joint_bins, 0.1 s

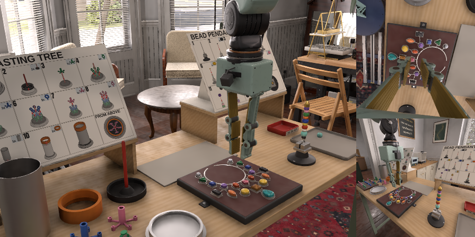R joints 25 22 115 0 43 -114, 609 -266 138, 1 0 -100, 100 -1 1, 28. Torso joints 33. Base. Camera 7 457 559, 72 -60 -34, -65 -76 -2

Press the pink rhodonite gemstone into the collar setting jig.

126 126 124 128 135 130 90 128 128 128 128
